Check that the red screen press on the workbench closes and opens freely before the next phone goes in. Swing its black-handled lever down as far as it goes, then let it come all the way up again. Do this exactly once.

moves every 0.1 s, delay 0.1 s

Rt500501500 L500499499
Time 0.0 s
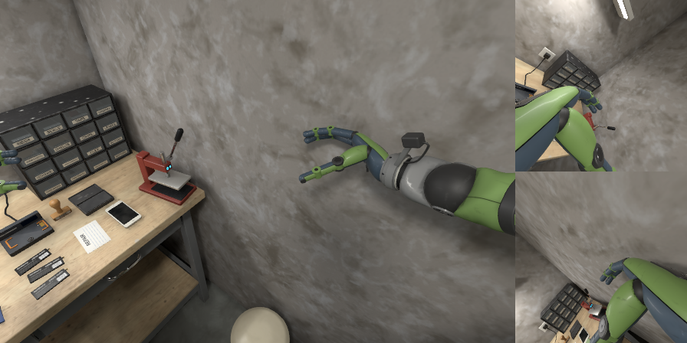C539 R527586366407529520520497598118t515472641i523610644m506610644e607542247 L388585352574515565567489426118t515527641i523390644m506390644e413532228

R495501503501499498500t500506502i500494500m500494500
R488502508502498495500t500511502i500488500m500488500
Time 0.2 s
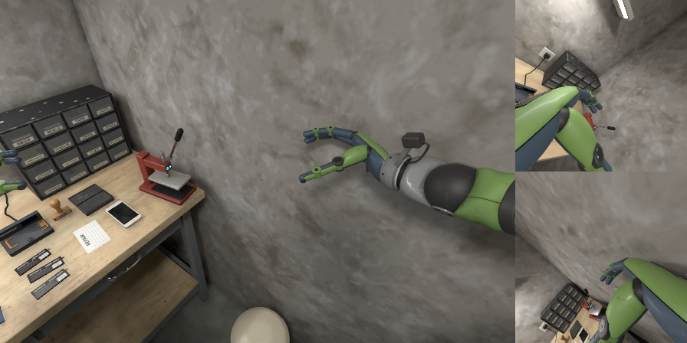C539 R527586366407529520520497598118t515473641i523610644m506610644e607542247 L388585352574515565567489426118t515527641i523390644m506390644e412532229

R477504517505496490500t500511504i500488500m500488500 L500500500
R466507525507495486500t500512501i500488500m500488500
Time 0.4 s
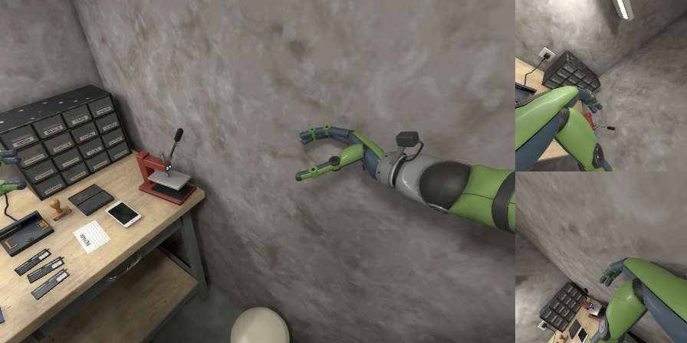C539 R525587368407532519519495598106t515480643i523601644m506602644e607541248 L388584352574515565567489426118t515527641i523390644m506390644e412532228

R458509532510494483500t500510500i500488500m500488500
R453510536511493481500t500506498i500488500m500488500
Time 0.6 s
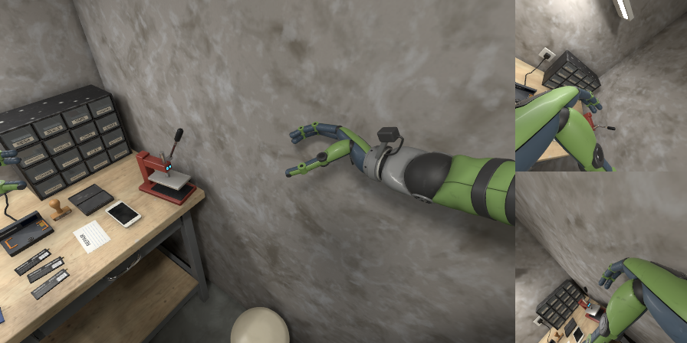C539 R519588372410539518515489598092t515487645i523595644m506595644e603539254 L388585352574515565567489426118t515527641i523390644m506390644e412532229

R452510539513493481500t500505499i500488500m500488500
R451511541513493482500t500506501i500495500m500495500
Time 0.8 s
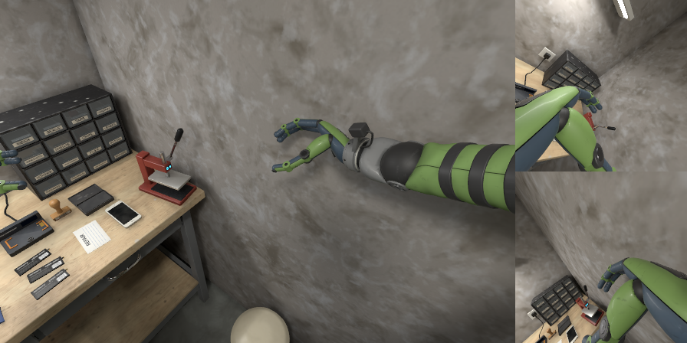C539 R512590378414547517509482598081t515491644i523587644m506587644e598536262 L388585352574515565567489426118t515527641i523390644m506390644e413532228

R451511543514493483500i500495500m500495500
R451512544515493483500t500508499i500497500m500496500
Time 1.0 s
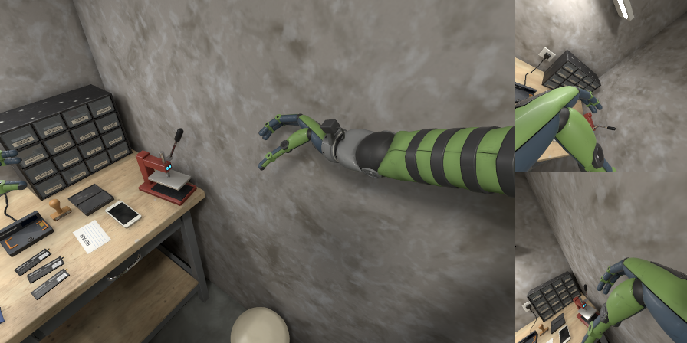C539 R504593385418555517503474596075t515493645i523583644m506583644e592534271 L388585352574515565567489426118t515527641i523390644m506390644e413532228

R451512545516493484500t500506500
R450513545517494484500m500498500
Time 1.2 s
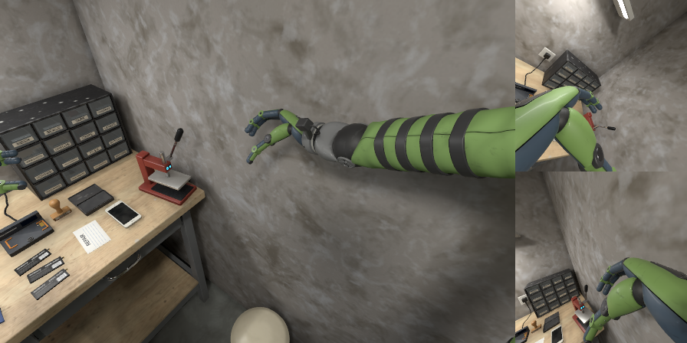C539 R496595392423561519496466594068t515497645i523580644m506580644e585533280 L388585352574515565567489426118t515527641i523390644m506390644e413532228

R451514546517495485500t500501500i500499500
R451515546517496485500t500503501i500496500m500498500
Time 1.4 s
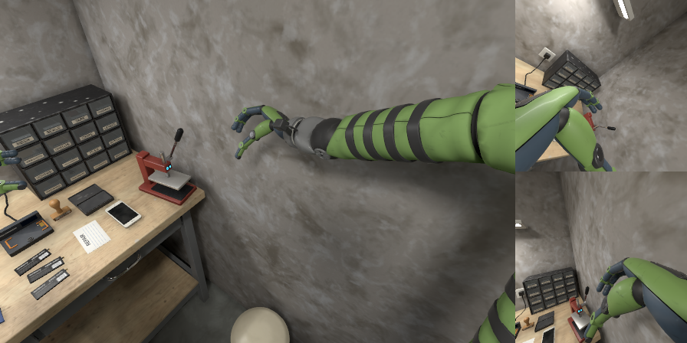C539 R488598400428566522489458590063t515501645i523580644m506579644e577533289 L388585352574515565567489426118t515527641i523390644m506390644e413532228

R451515546516497486500t500501500i500499500m500500499e438510540
R451516546516497486500i500501500m500501500
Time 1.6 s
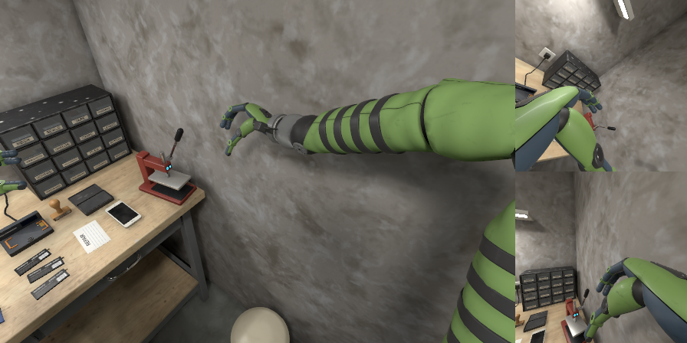C539 R480601408433570526483451586062t515501645i523578644m506579644e569534297 L388585352574515565567489426118t515527641i523390644m506390644e413532228

R452517545516498485500i500502500m500501500
R452519545516499485500
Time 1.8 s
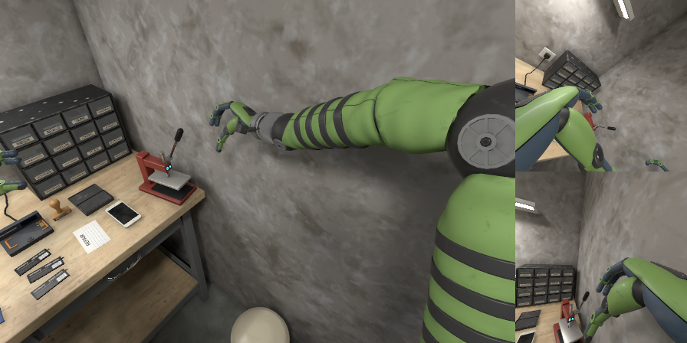C539 R472604416438573531477446581062t515502645i523579644m506579643e559536303 L388585352574515565567489426118t515527641i523390644m506390644e413532228

R452520544515501485500
R452521544515502485500
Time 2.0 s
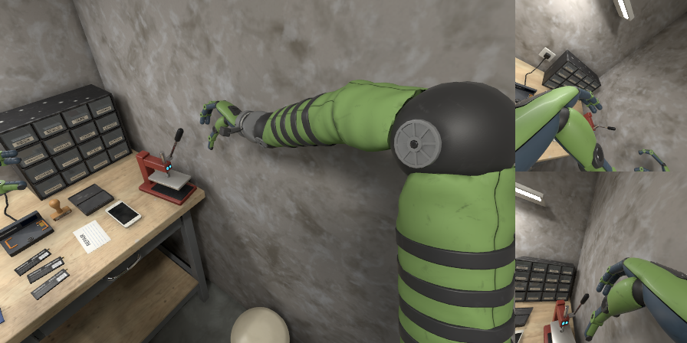C539 R465607423445575537471442576062t516502645i523579644m506579644e548539309 L388585352574515565567489426118t515527641i523390644m506390644e413532228

R453522542514503485500
R454522540513503485500e425539515
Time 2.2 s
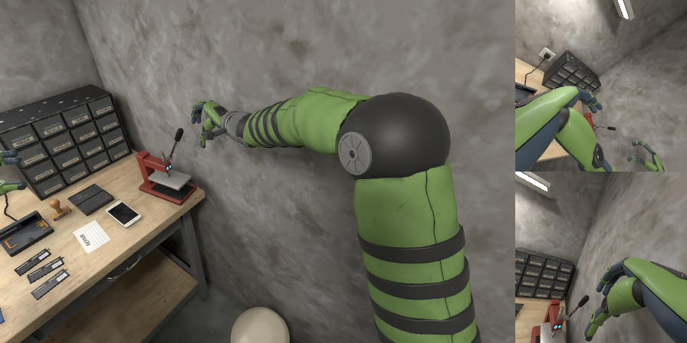C539 R457611431452576543467439572062t516502645i523579644m506579644e537544313 L388585352574515565567489426118t515527641i523390644m506390644e413532228

R461520534510503487500e435538512
R469516527508503490500
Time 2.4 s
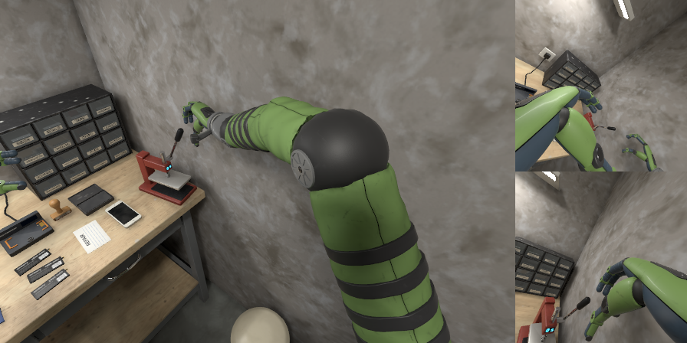C539 R450615438459577549462437568062t516502645i523579644m506579644e525549316 L388585352574515565567489426118t515527641i523390644m506390644e413532228

R481509517505502494500
R491504509
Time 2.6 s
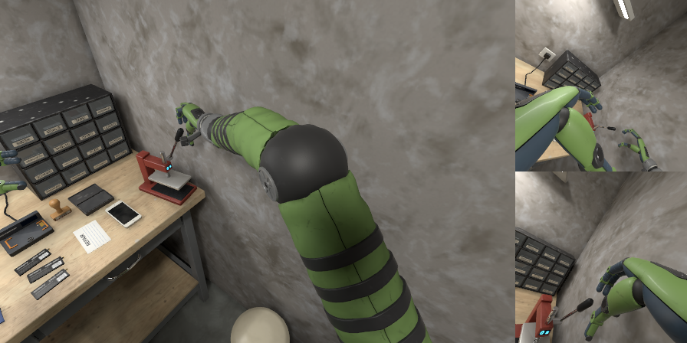C539 R445618443464577552459437566062t516502645i523579644m506579644e516555317 L389585352574515565567489426118t515527641i523390644m506390644e413532228

hold
hold
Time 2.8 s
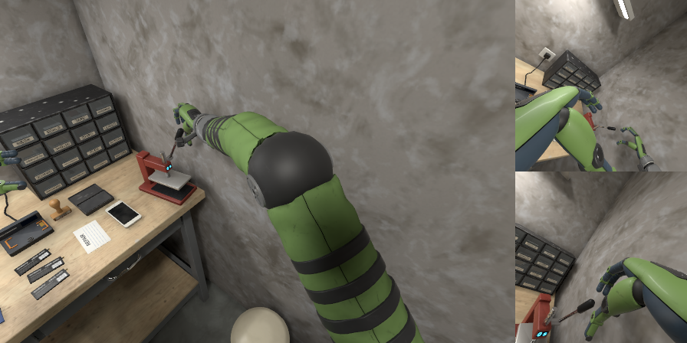C539 R444619444465577553459436565062t516502645i523579644m506579644e512558318 L389585352574515565567489426118t515527641i523390644m506390644e413532228

hold
hold
hold
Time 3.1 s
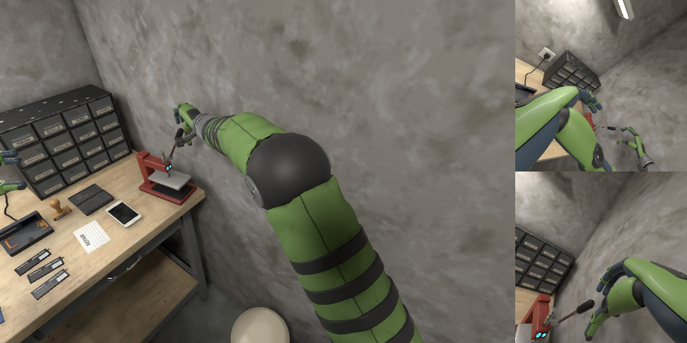C539 R443619444465577554459436565062t516502645i523579644m506579644e512559318 L389585352574515565567489426118t515527641i523390644m506390644e413532228

R502499498
R503498498
R504498498
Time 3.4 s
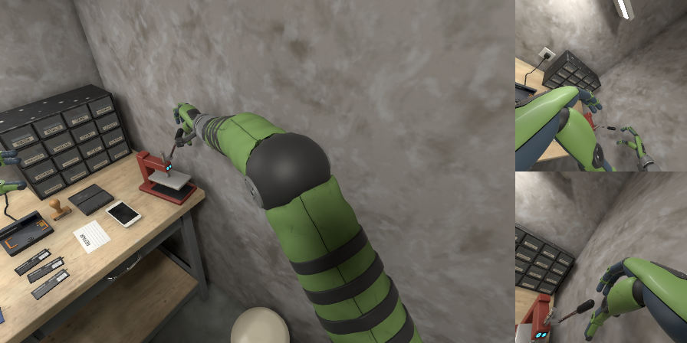C539 R444619444465577554459436565062t516502645i523579644m506579644e512559318 L388585352574515565567489426118t515527641i523390644m506390644e413532228

hold
hold
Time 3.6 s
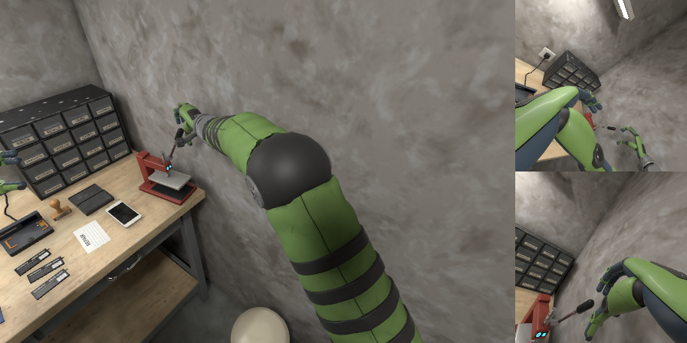C539 R444619444465577554459436565062t516502645i523579644m506579644e512558318 L389585352574515565567489426118t515527641i523390644m506390644e413532228

hold
R494503508
R487508517
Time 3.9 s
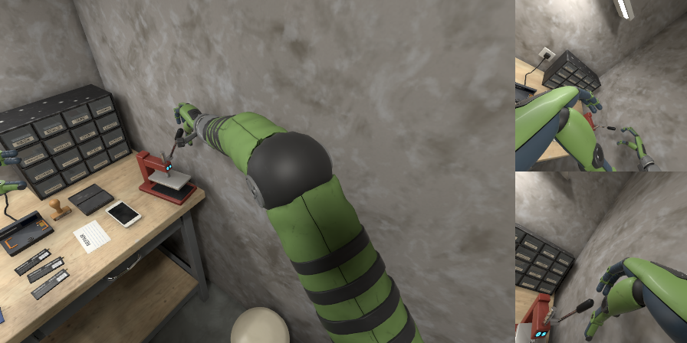C539 R444619444465577554459436565062t516502645i523579644m506579644e512558318 L389585352574515565567489426118t515527641i523390644m506390644e413532228

R480515524
R478520525
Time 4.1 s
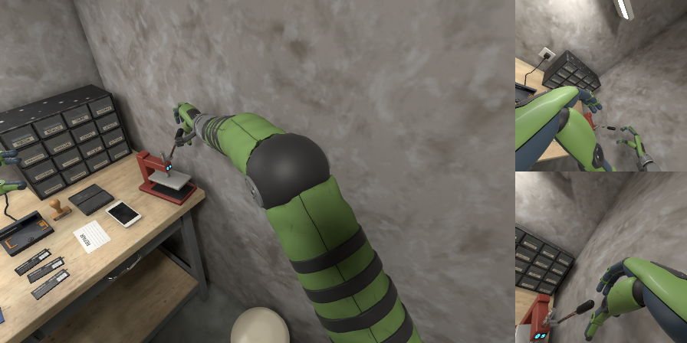C539 R442620446465577554459436565062t516502645i523579644m506579644e511560320 L388585352574515565567489426118t515527641i523390644m506390644e413532228

R480524521
R484526516501500500500
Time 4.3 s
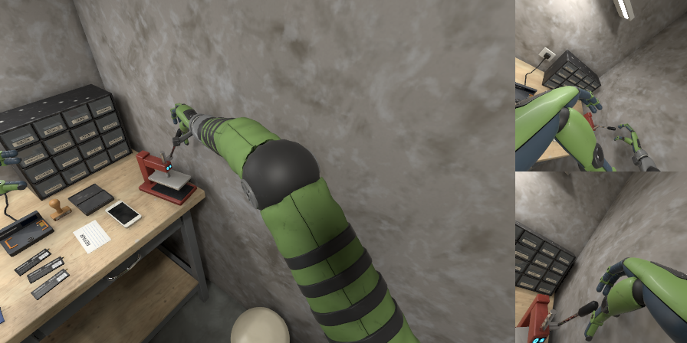C539 R439623451466577553459436565062t516502645i523579644m506579644e510566324 L388585352574515565567489426118t515527641i523390644m506390644e413532228

R492526509
R500524503
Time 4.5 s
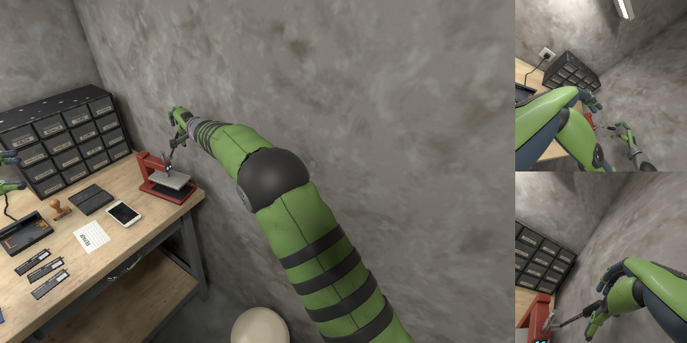C539 R435627454466577553459437565062t516502645i523579644m506579644e507571327 L389585352574515565567489426118t515527641i523390644m506390644e413532228

R509520497
R515516492
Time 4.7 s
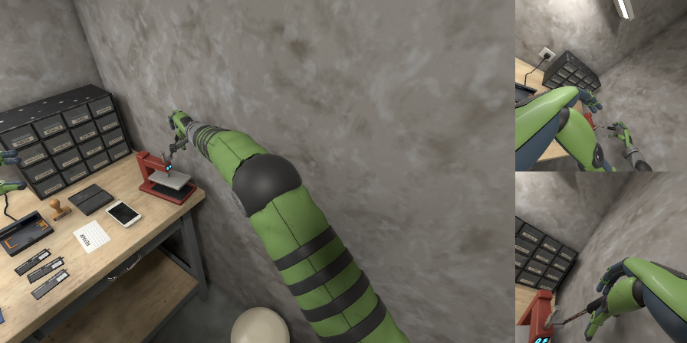C539 R435632455466577554459436565062t516502645i523579644m506579644e505574328 L389585352574515565567489426118t515527641i523390644m506390644e413532228

R523517489501500501500
R528521486502500501500e494494490
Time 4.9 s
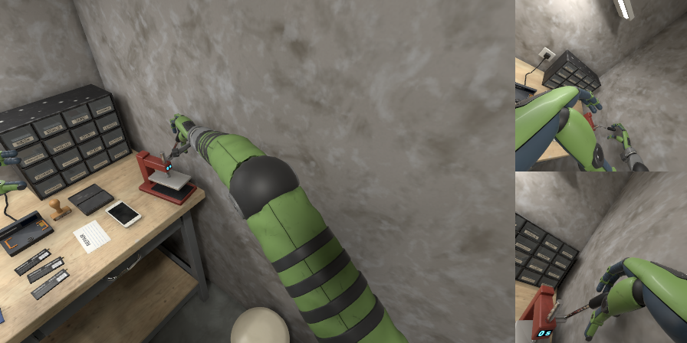C539 R436635454466577554459436565062t516502645i523579644m506580644e505574328 L389585352574515565567489426118t515527641i523390644m506390644e413532228

R531528485502500501500
R531533484502500501500
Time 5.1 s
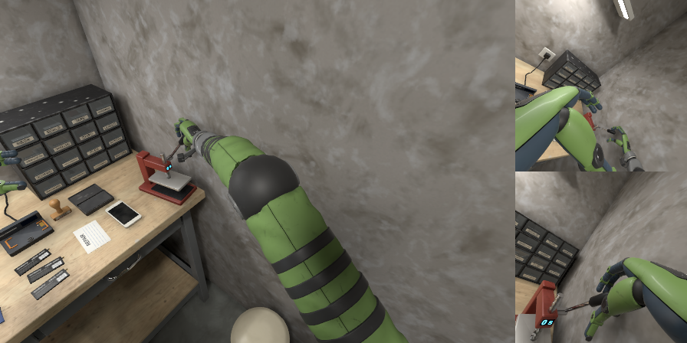C539 R440638452465576555459435564062t516502645i523579644m506580644e504573326 L389585352574515565567489426118t515527641i523390644m506390644e413532228

R530539486502500501500m500498500
R526542487502500502500
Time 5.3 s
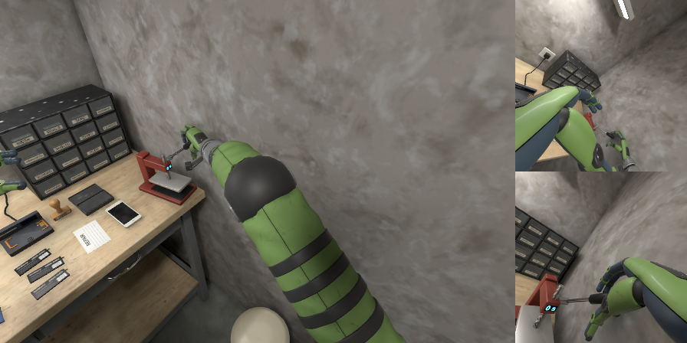C539 R445643450465575556459434563062t516502645i523579644m506581644e503572325 L389585352574515565567489426118t515527641i523390644m506390644e413532228

R521545490502500502500e489519506
R517546492502500502500
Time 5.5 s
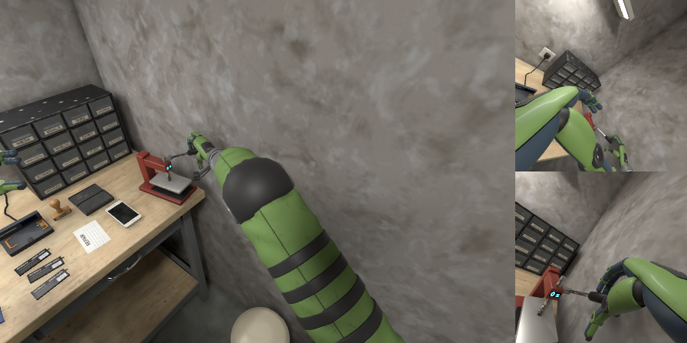C539 R449649448464574557460433562062t516502645i523579644m506581644e502574325 L389585352574515565567489426118t515527641i523390644m506390644e413532228

R512542494502500501500
R508537496502500501500m500498499
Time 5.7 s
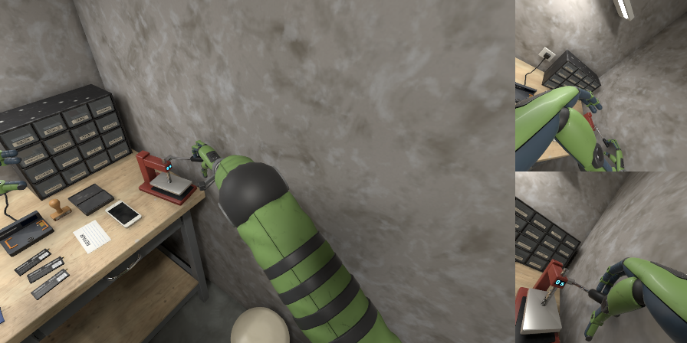C539 R452657447463573557461432562062t516502645i523580644m506580644e500577327 L389585352574515565567489426118t515527641i523390644m506390644e413532228

R504530498
R502525499
